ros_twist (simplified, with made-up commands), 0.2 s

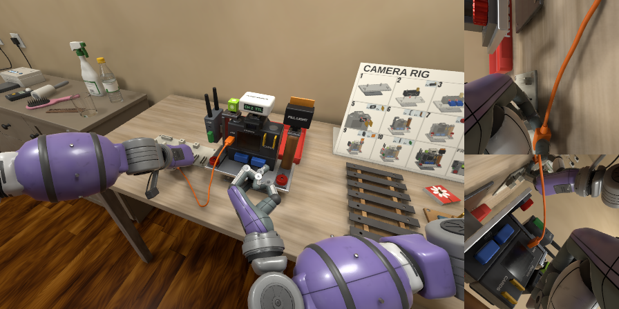R 480 -69 153, 81 -51 27, 53 85 0, 0, tips 21 44 80, 17 48 124, 6 44 74, -10 40 66. L 652 179 7, 55 41 -73, -51 85 10, 4, tips 18 -32 107, 18 -57 109, 7 -45 63, -10 -42 56. Base. Head 0 40. Camera 189 0 438, 77 0 -64, 0 -100 0

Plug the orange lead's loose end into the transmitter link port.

right_twist: {linear: {x: 0.000, y: 0.000, z: 0.000}, angular: {x: 0.00, y: 0.00, z: 0.00}}
right_gripper: {position: 0.000}
right_thumb: {thumb_x: 0.000, thumb_y: 0.000, thumb_z: 0.000}
right_index: {index_x: 0.000, index_y: 0.000, index_z: 0.000}
right_middle: {middle_x: 0.000, middle_y: 0.000, middle_z: 0.000}
right_ring: {ring_x: 0.000, ring_y: 0.000, ring_z: 0.000}
left_twist: {linear: {x: 0.015, y: -0.026, z: 0.009}, angular: {x: -0.39, y: -0.25, z: 0.00}}
left_gripper: {position: 0.009}
left_thumb: {thumb_x: 0.000, thumb_y: 0.019, thumb_z: 0.000}
left_index: {index_x: -0.003, index_y: -0.031, index_z: -0.002}
left_middle: {middle_x: 0.000, middle_y: 0.003, middle_z: 0.010}
left_ring: {ring_x: 0.000, ring_y: 0.000, ring_z: 0.006}
cmd_vel: {linear: {x: 0.000, y: 0.000}, angular: {z: 0.00}}
head: {pan: 0.00, tilt: 0.00}
